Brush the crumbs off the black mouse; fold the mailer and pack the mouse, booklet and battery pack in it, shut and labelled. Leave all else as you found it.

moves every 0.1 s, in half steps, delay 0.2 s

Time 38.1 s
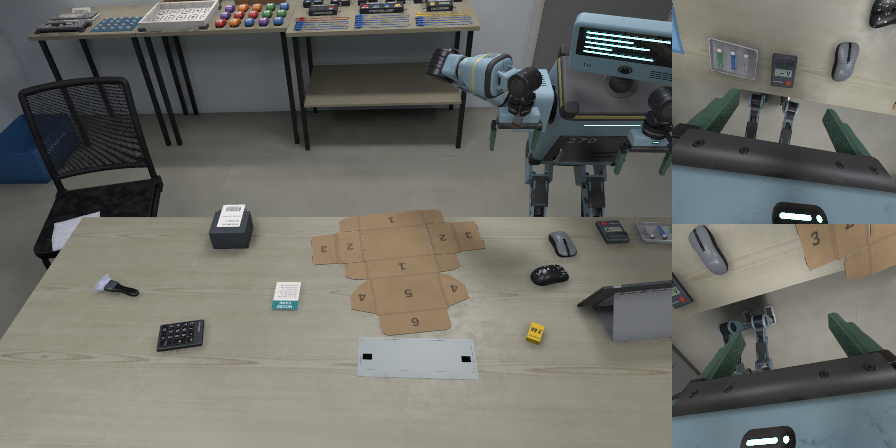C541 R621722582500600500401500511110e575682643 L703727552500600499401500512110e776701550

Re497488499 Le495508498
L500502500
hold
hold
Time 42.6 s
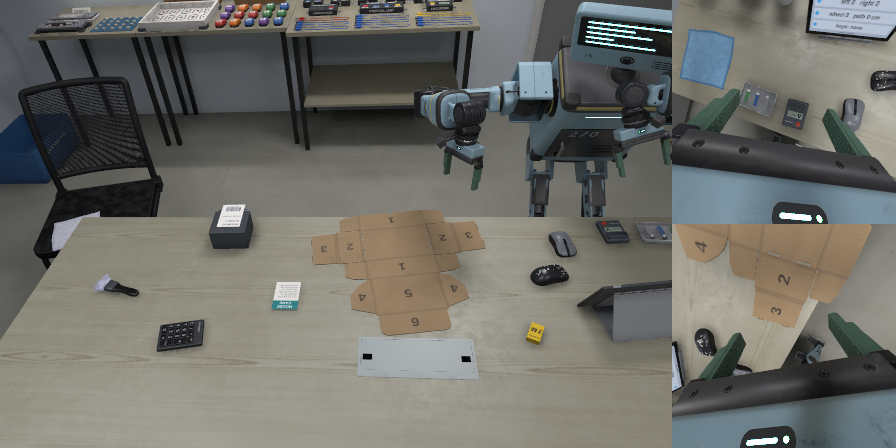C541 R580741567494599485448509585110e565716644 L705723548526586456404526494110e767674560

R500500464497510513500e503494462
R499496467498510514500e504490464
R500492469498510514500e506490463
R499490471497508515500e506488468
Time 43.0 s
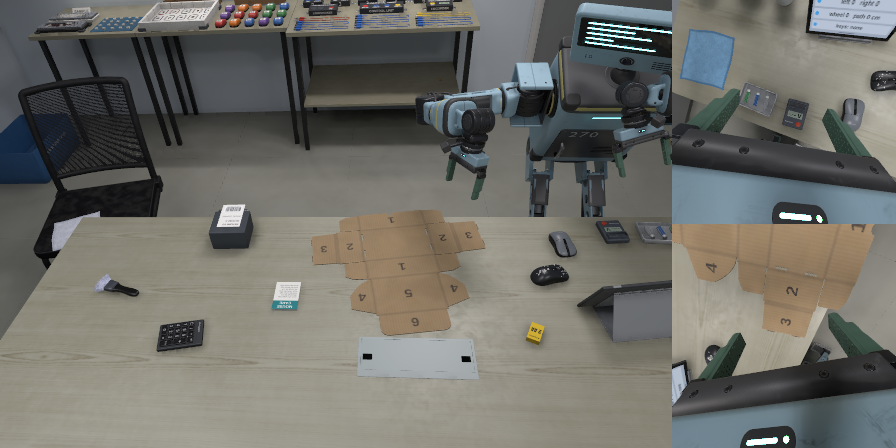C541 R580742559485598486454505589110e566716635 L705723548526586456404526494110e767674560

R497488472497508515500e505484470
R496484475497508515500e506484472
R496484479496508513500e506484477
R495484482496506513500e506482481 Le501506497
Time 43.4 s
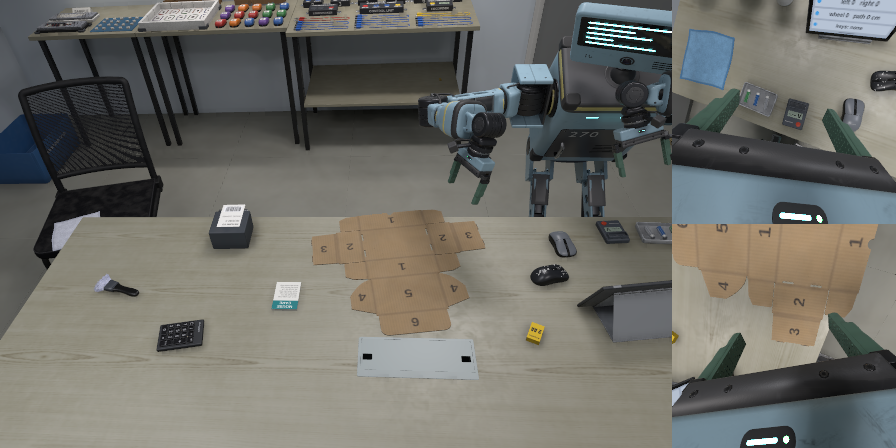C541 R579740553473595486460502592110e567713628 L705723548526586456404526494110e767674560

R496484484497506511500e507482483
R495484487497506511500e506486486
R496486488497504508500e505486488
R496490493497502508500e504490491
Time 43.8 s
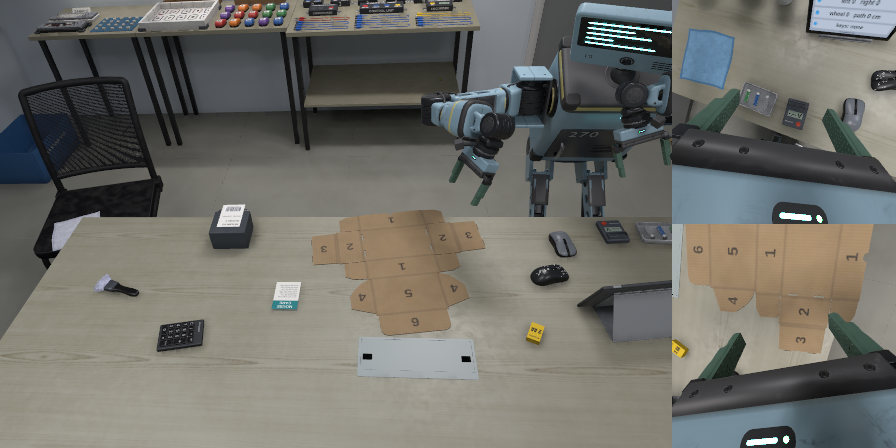C541 R578737549463592486465500594110e568709623 L705723548526586456404526494110e767675560

R497492495498502505500e503490494
R498494496499502503500
hold
hold
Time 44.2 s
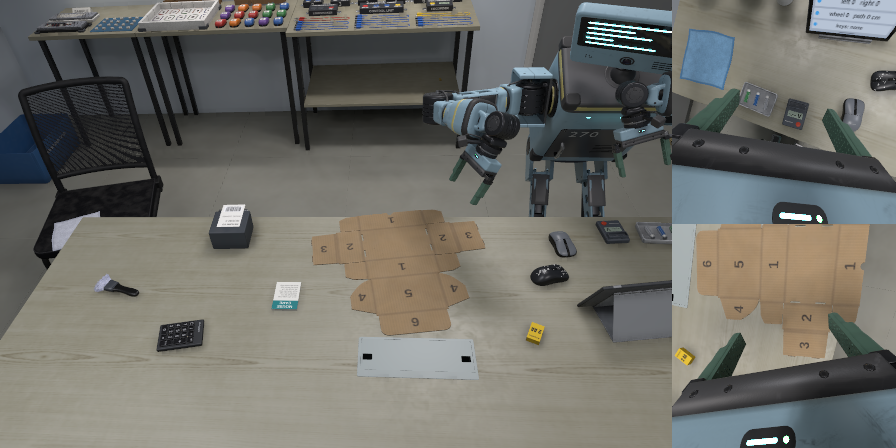C541 R577734547458589486467500595110e569707621 L705723548526586456404526494110e767675560

hold
B500499500
B500498500
B500496501
B500494502
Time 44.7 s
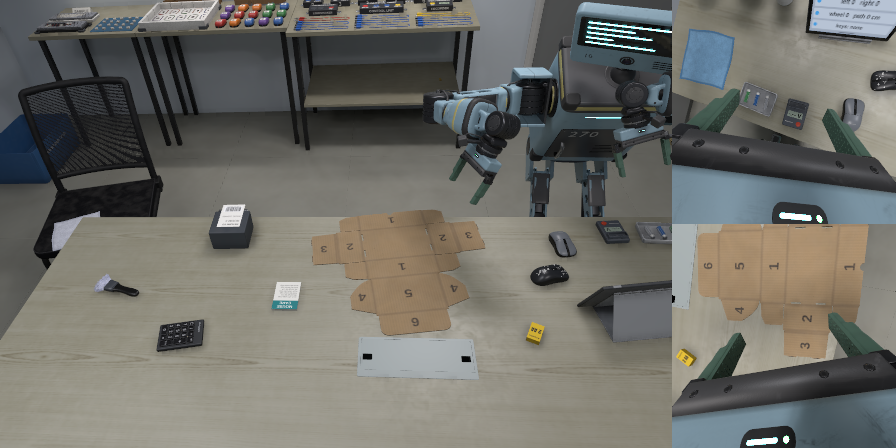C541 R577734547457589486468500595110e569707621 L705723548526586456404526494110e767675560

B500492502
B500490502
B499489502
B499487502
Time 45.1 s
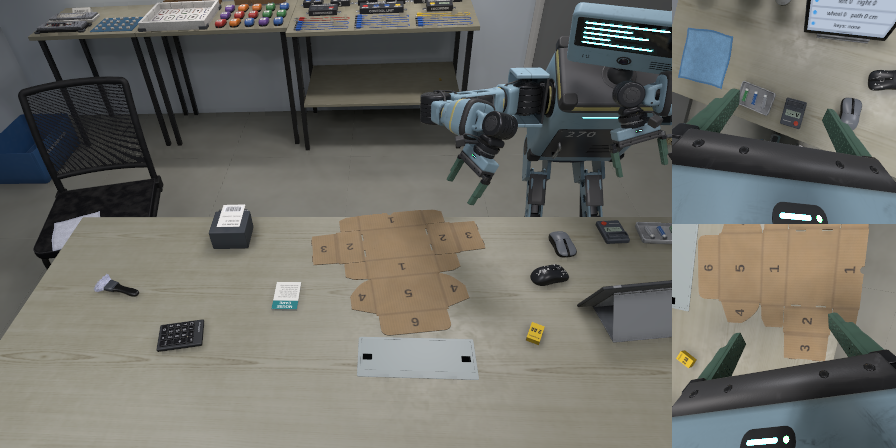C541 R575734546457589485467500595110e567707621 L702723548526586456404526494110e765675560

B500486503
B500484503
B500482504
B499481504
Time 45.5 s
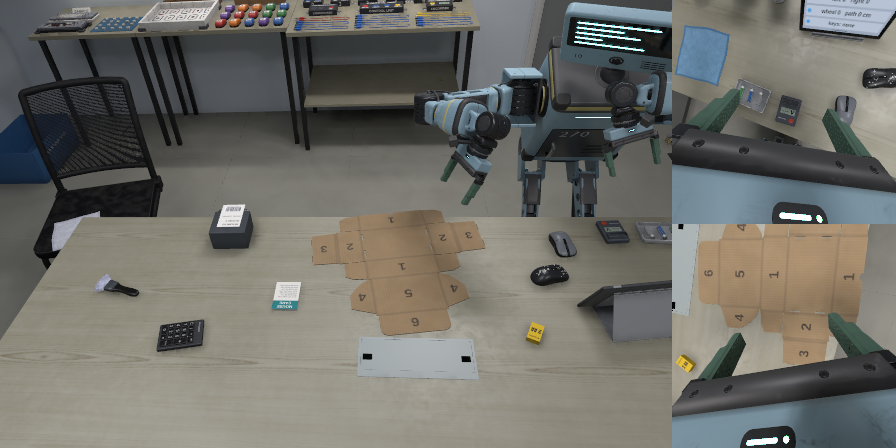C541 R570734546458589485467500594110e562707621 L698723549527586456404526493110e761675562

B499480504
B499478504
B500476505
B500475505
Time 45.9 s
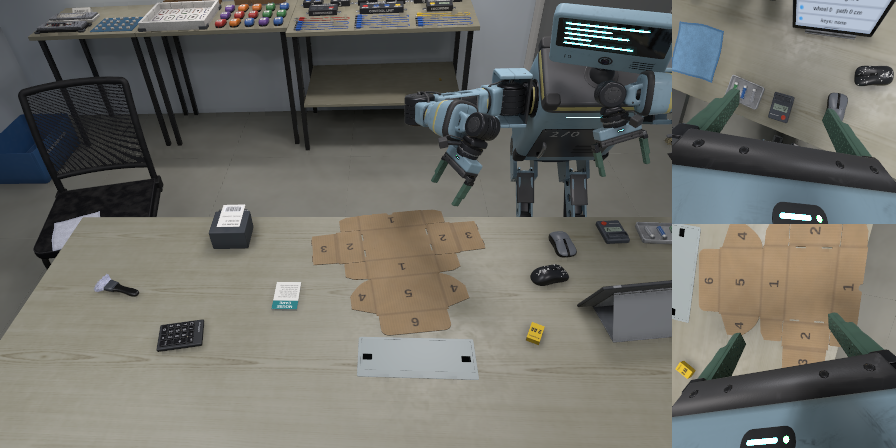C541 R563734546458589484466500594110e554707620 L691723550527586457404526492110e754675563

B499473505
B499472506
B499471506
B499470506
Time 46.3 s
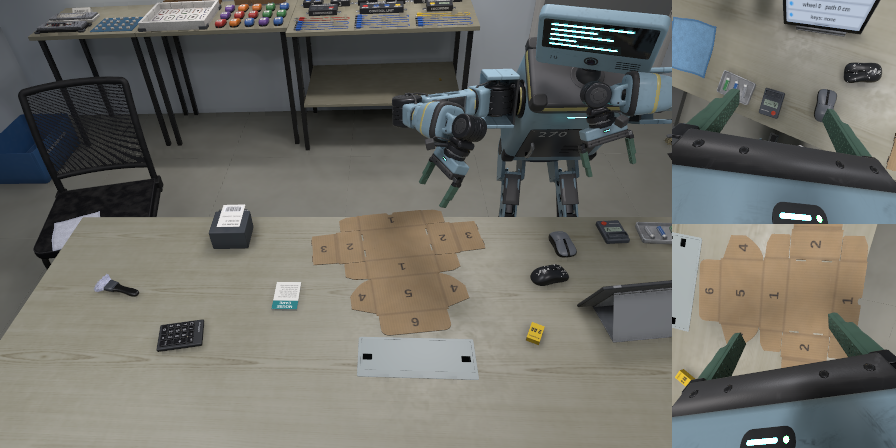C541 R554734545458589484464500593110e544707619 L681723551528586457404526491110e744675565

B499468507
B500467507
B500466507
B499466507
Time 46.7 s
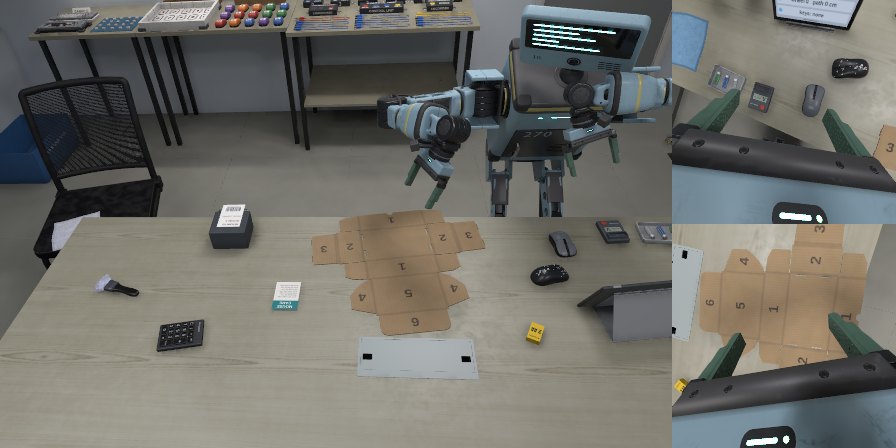C541 R543734543458589483462500593110e532707618 L670723552529586458404526489110e733675568

B499465507
B499463507
B499463508
B499462508
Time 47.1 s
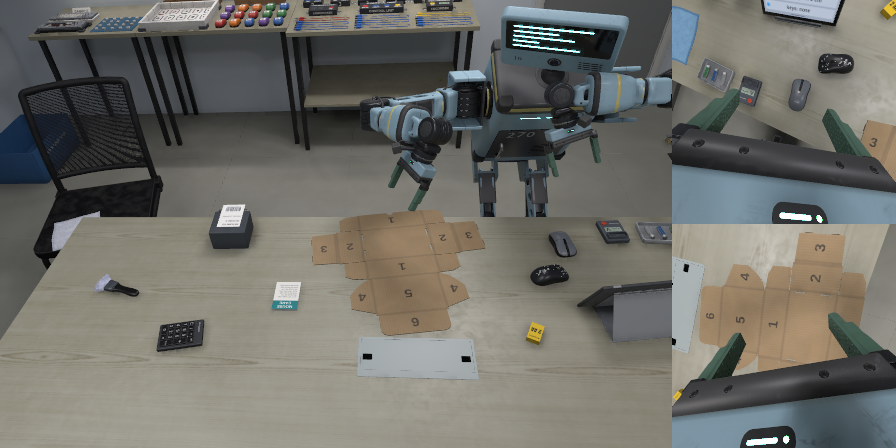C541 R530734542459589482460500592110e518707616 L658723553529586458404526487110e721675570

B499461508
B499461508
B499460508
B499460508
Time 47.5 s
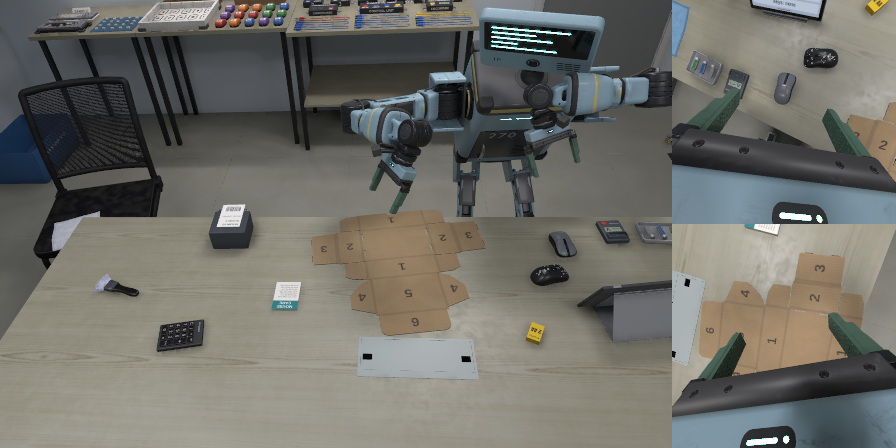C541 R517734540459589481458500591110e503707613 L644723554530586459405526484110e706675572

B499459508
B499459508
B499458509
B499459509
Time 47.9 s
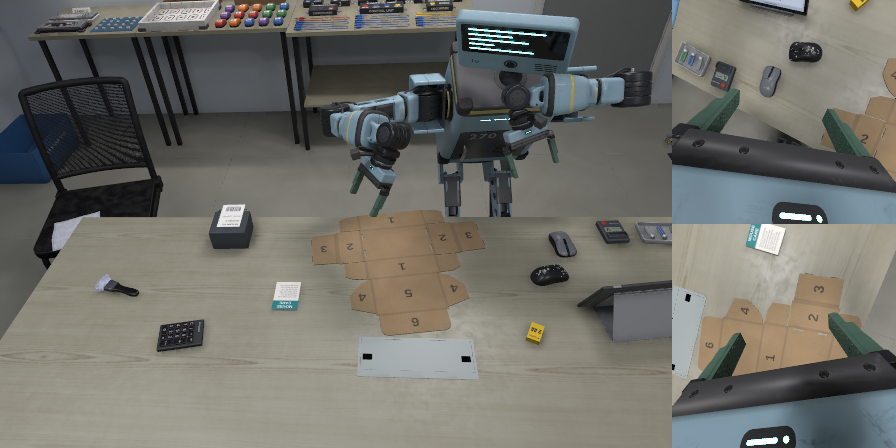C541 R502734537460589480456500590110e487707610 L629723555531586460405526482110e691675574

B499458508
B500458508
B500458509
B499459509
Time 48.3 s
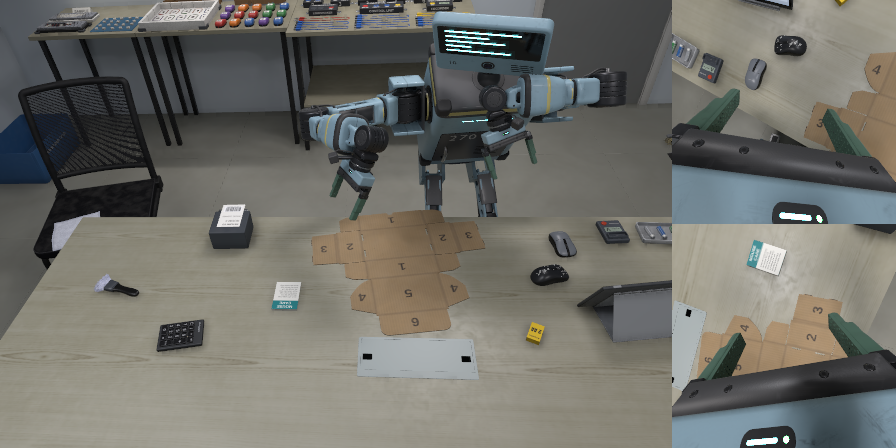C541 R488734534460589479454500589110e471707607 L614723555532586461406526480110e676675576

B499459508
B499459508
B499459508
B499460508
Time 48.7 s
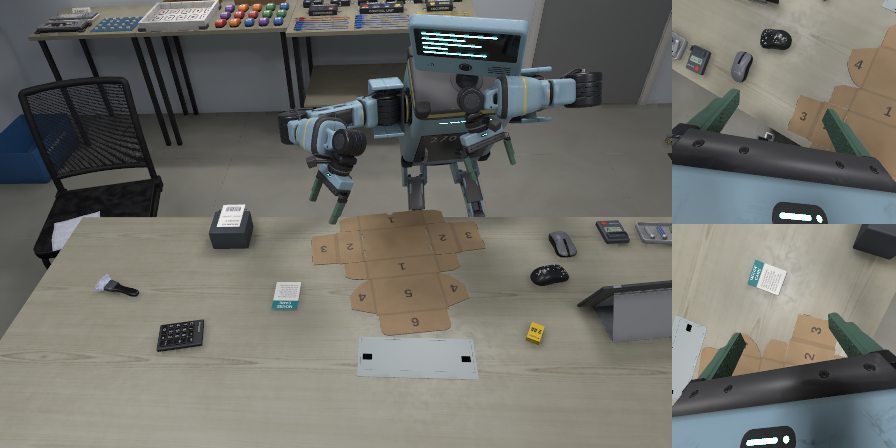C541 R473734531461589478452500587110e454707603 L599723555533586461406526477110e660675577

B499461508
B499461508
B499462508
B499462508
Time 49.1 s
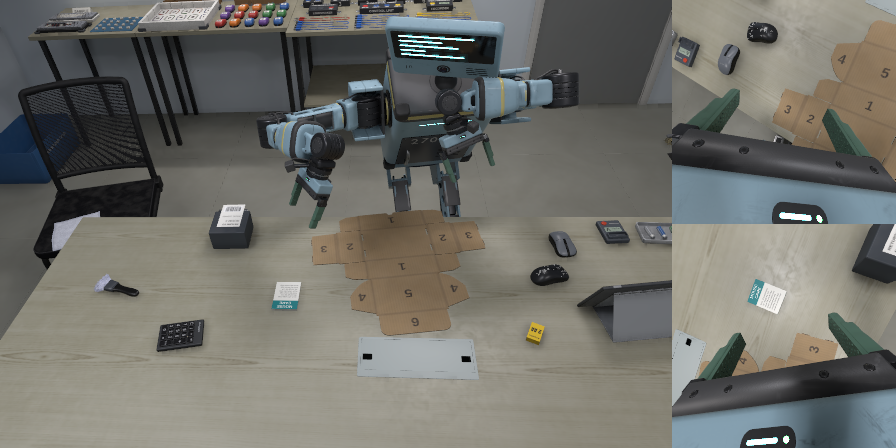C541 R459734527461589477449500586110e439707599 L584723554534586462407526475110e645675578

B499463508
B499463507
B499464507
B500465507
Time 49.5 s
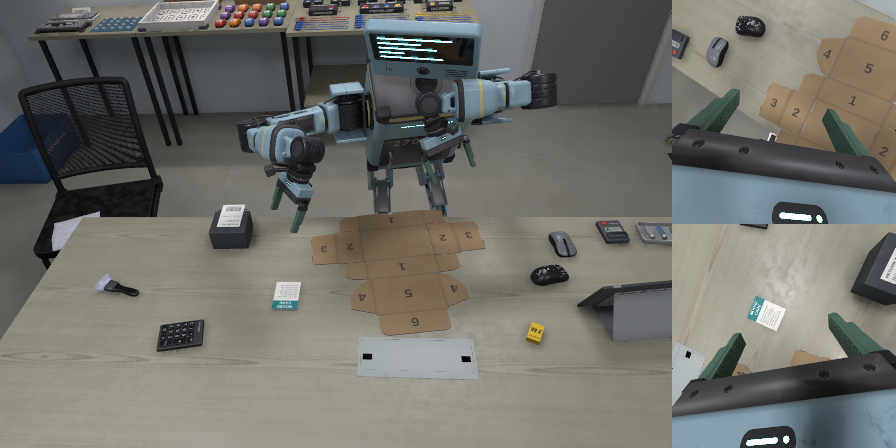C541 R446734523462589476447500585110e424707595 L571723553535586463407526473110e631675579

B500467507
B499468507
B499469506
B499471506
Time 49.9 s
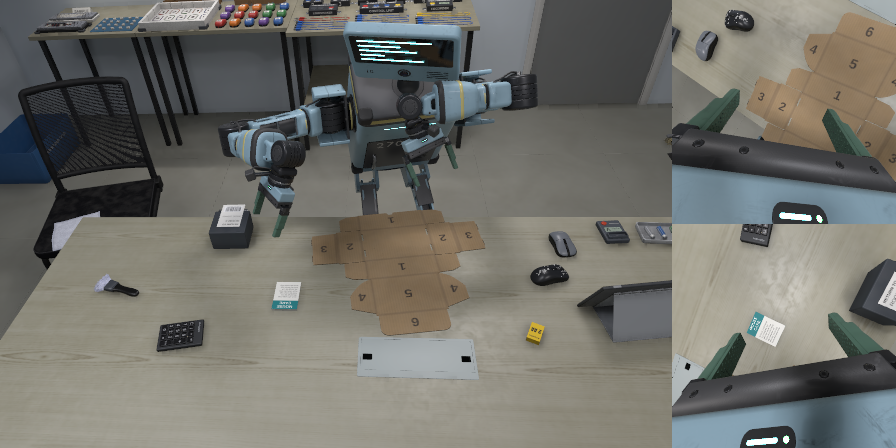C541 R434734519462589476446500584110e410707590 L558723552536586464408526471110e617675579

B499472506
B499473506
B500474505
B500475505
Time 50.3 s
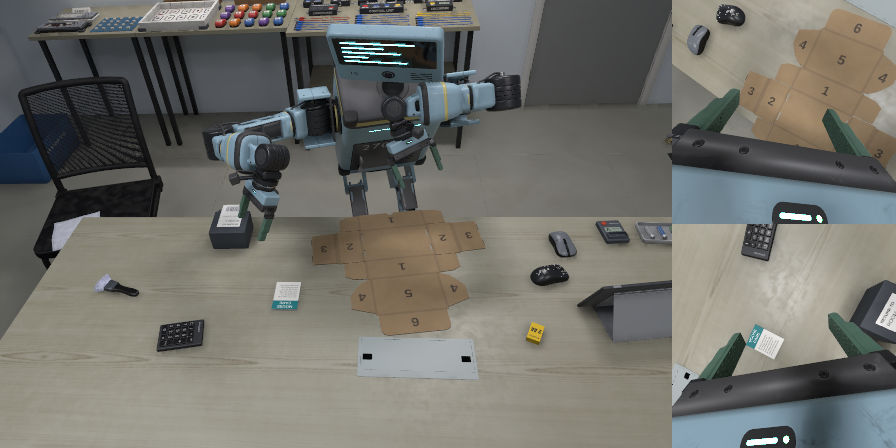C541 R425734516463589475444500583110e399707586 L548723551537586465409526469110e606675579

B499476505
B499478504
B499480504
B500482504
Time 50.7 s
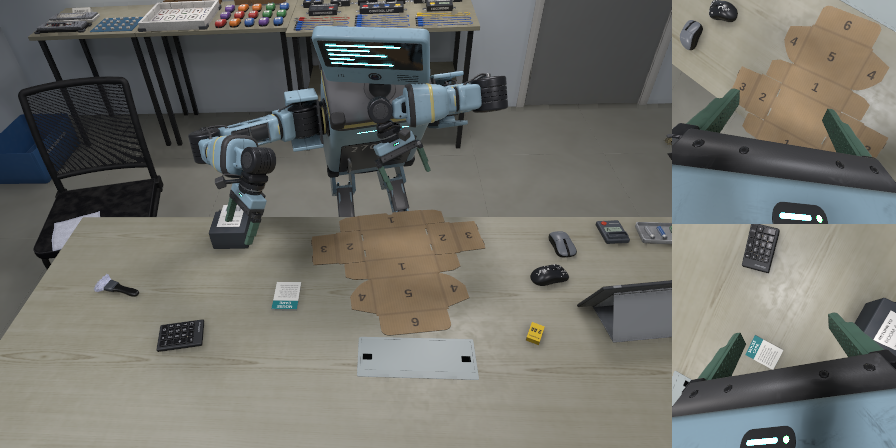C541 R416734513463589474443500582110e389707583 L539723550537586465409526468110e596675579

B500483504
B500484503
B499486503
B499487502
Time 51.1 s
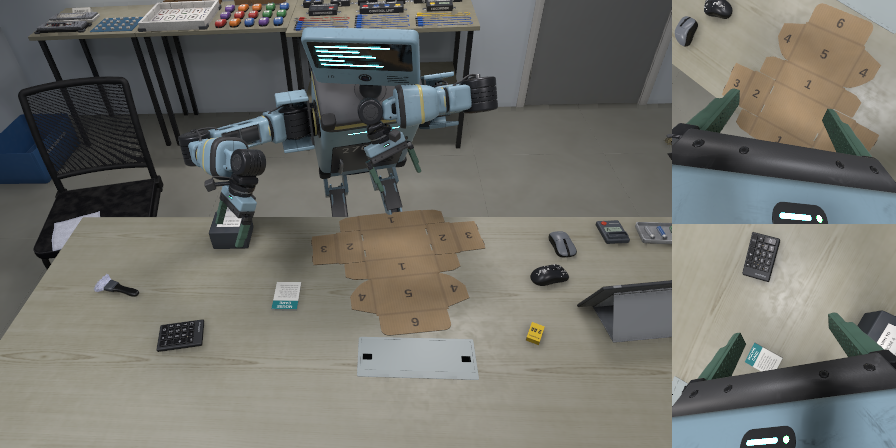C541 R410734511463589474442500581110e382707580 L532723549538586466409526467110e589675579

B500489502
B500491502
B500493502
B500495501
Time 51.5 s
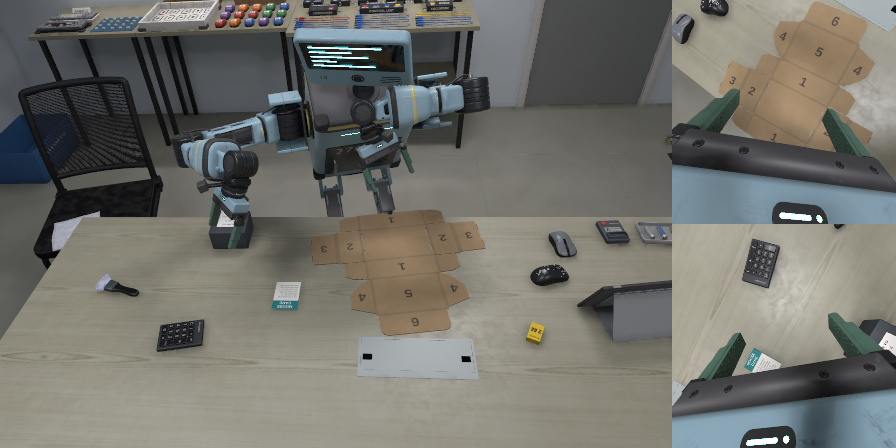C541 R406734510464589474441500581110e377707579 L528723548538586466410526466110e584675578

B500497500
B500498500
hold
hold
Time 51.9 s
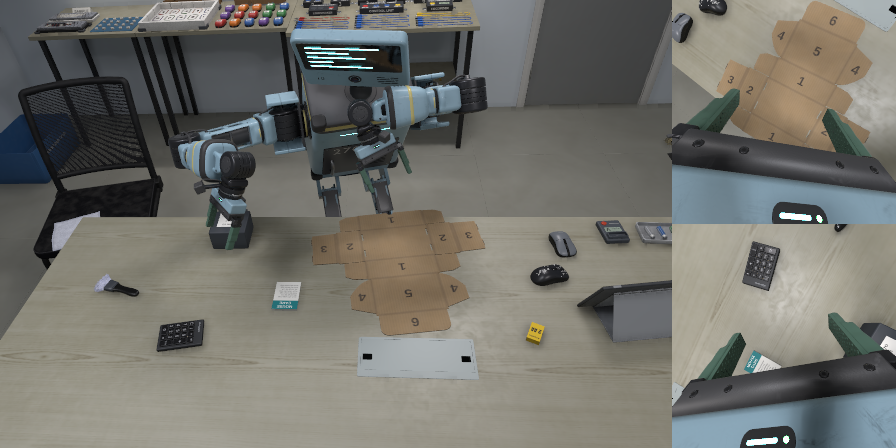C541 R404734509464589474441500581110e375707578 L526723548538586466410526466110e582675578

hold
R460520500500512500460
R418538502499526498460
R398548503501532497460
R400548502501532497460
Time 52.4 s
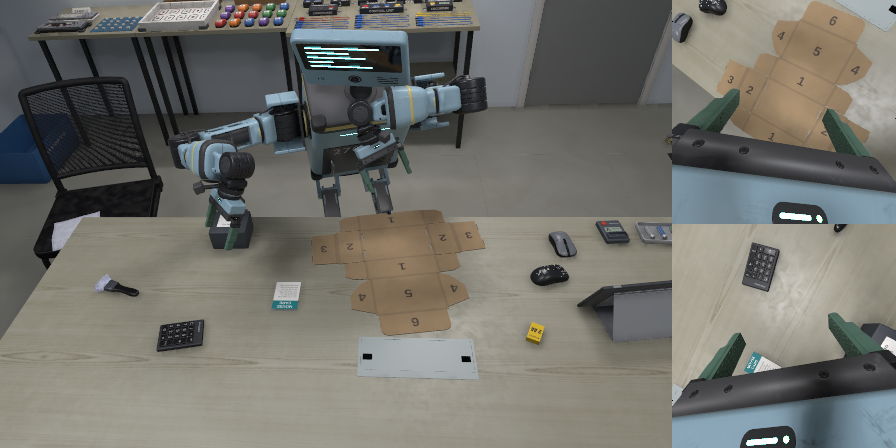C541 R402735509463589475444500583110e374707579 L526723548538586466410526466110e582675578

R403548503500532500473
R401546504500532500500
R403546503499530498500
R403546503499530498500
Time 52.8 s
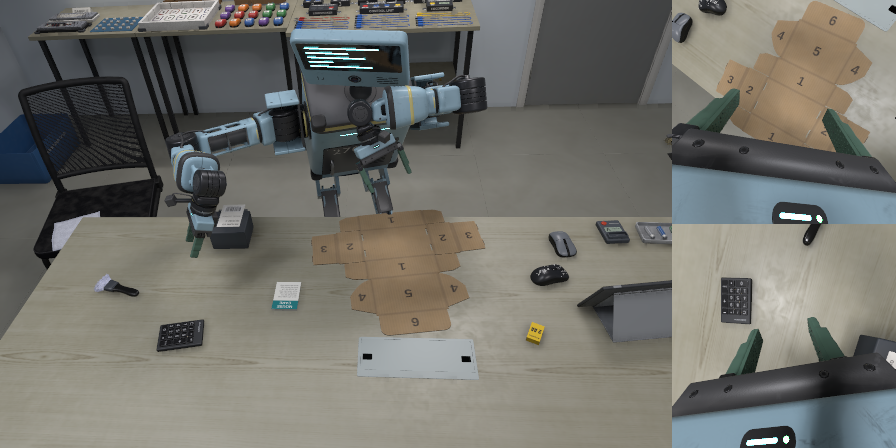C541 R380746510459590485465500594055e369712586 L526723548538586466410526466110e582675578

R404546502500530500500
R404546502500532500500
R404546502499532498500
R405546504499530498500e504502487
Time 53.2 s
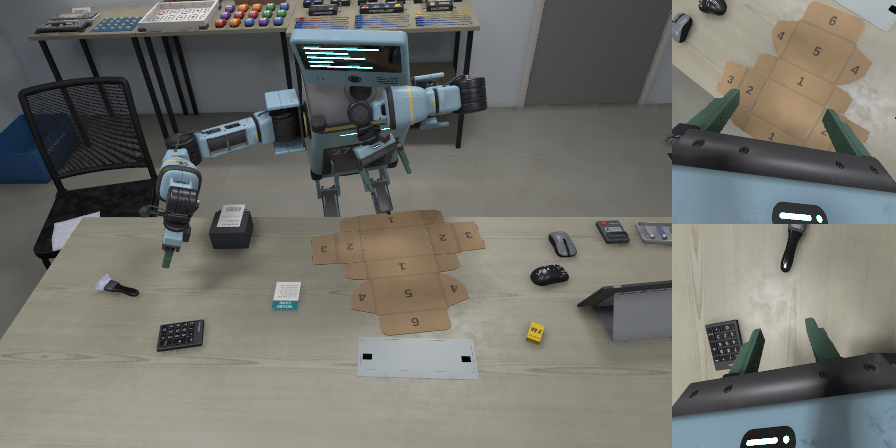C541 R359756511458590494488500599055e368714589 L526723548538586466410526466110e582675578

R405548504500530500500e511504478
R409546502500530500500e517504464
R420542501500526500500e523510461
R429532498499522498500e529512451
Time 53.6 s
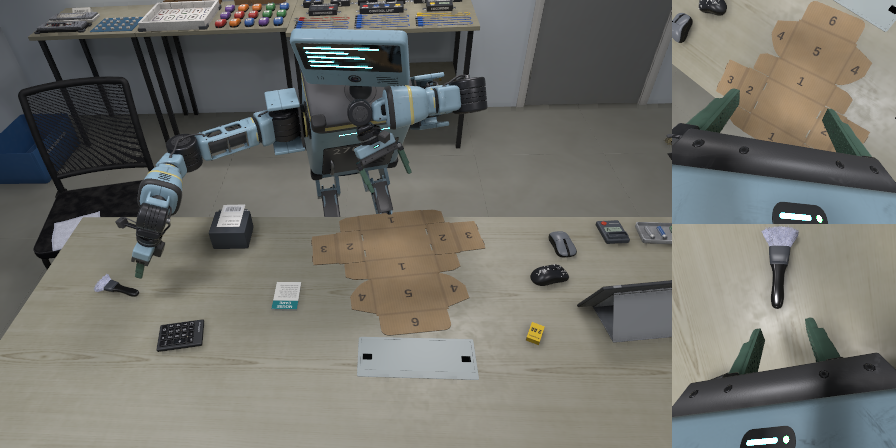C541 R338766513459591504511500599055e369715586 L526723548538586466410526466110e582674578

R441530499499520498500
R466518500
hold
R502498499500500500500
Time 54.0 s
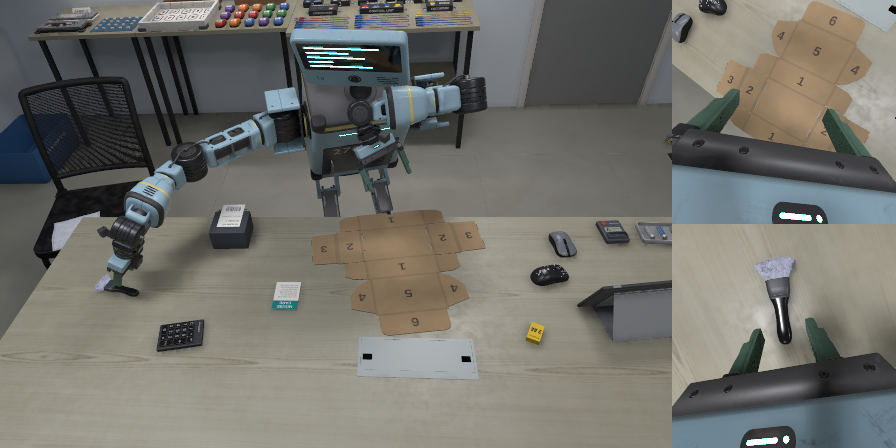C541 R322774513461591512530500596055e375718576 L526723548538586466410526466110e582675578

hold
hold
hold
R497506499
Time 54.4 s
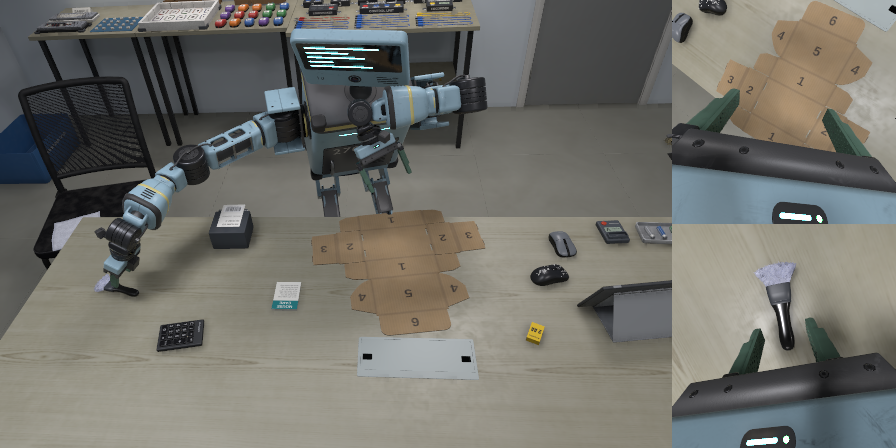C541 R320774514461591513531500595055e376718575 L526723548538586466410526466110e582675578

R489540501500504500500
R485576501500510500500
R488580499
R496562500
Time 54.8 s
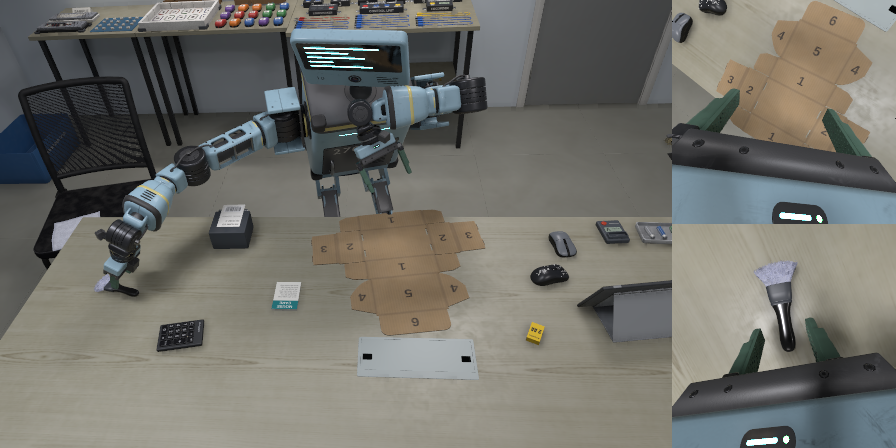C541 R320777514462591513532500595055e377720574 L526723548538586466410526466110e582675578

R498532501
hold
hold
hold
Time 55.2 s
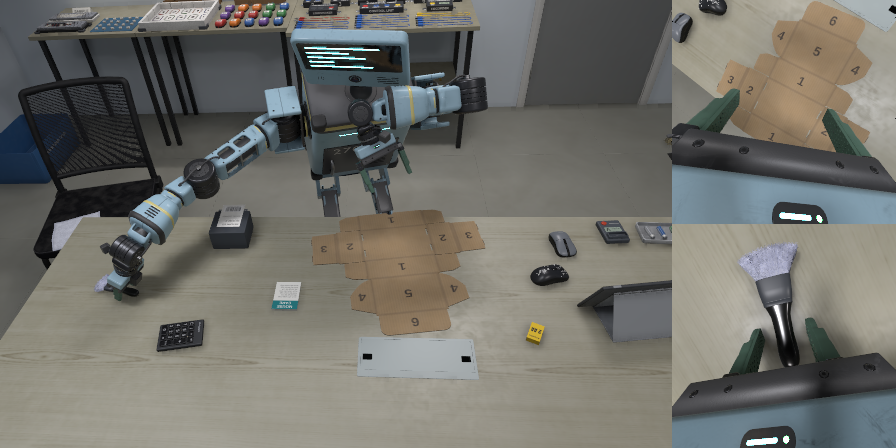C541 R318789513461591514535501594055e384727567 L526723548538586466410526466110e582675578

R499512503502500499460
R499512503502500499460
R501512502502500499460
R499512503502500499462
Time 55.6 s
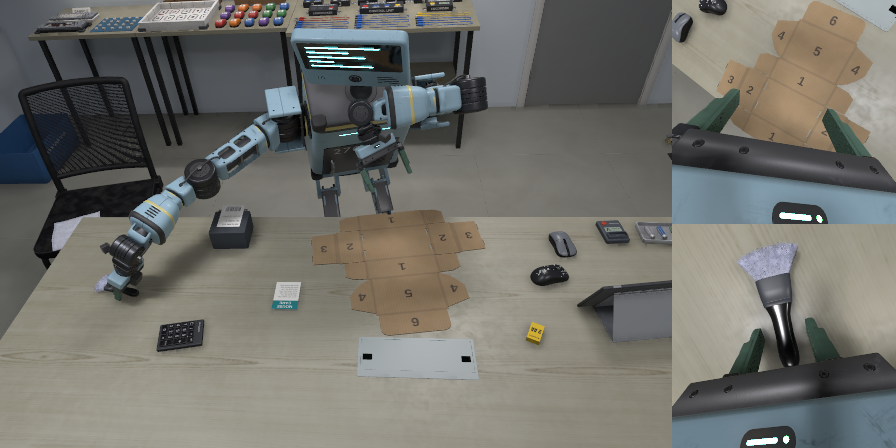C541 R318789513462591514535501594053e384727567 L526723548538586466410526466110e582675578

R499512503
hold
R499486503
R498442501
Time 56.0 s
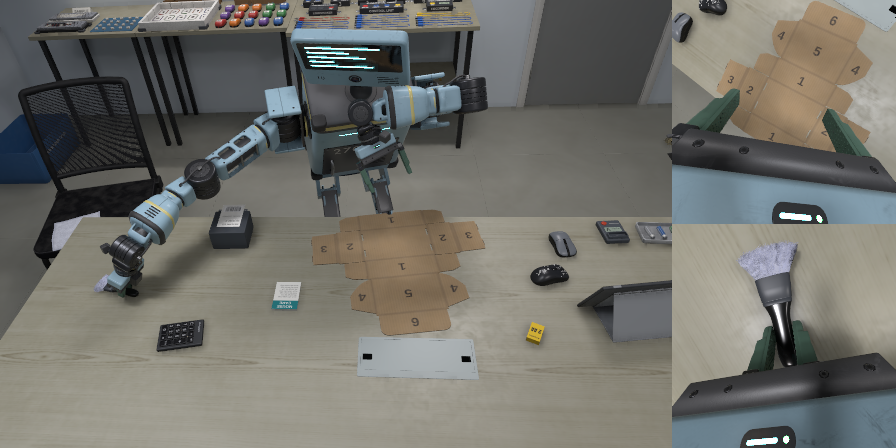C541 R318789513462591513535501594024e384727567 L526723548538586466410526466110e582675578

R498402501
R501386502
R500386500501500502500
R499390498
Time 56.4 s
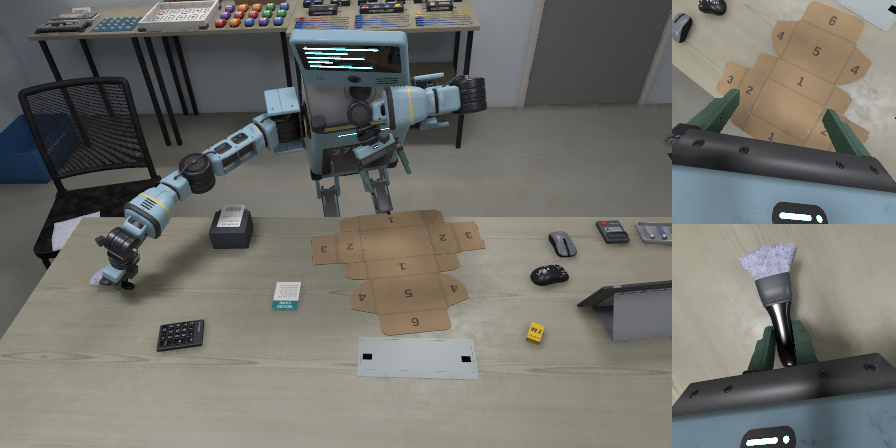C541 R318778513462592514535500594024e380721570 L526723548538586466410526466110e582675578

R500416500
R499460503
R498490501
hold
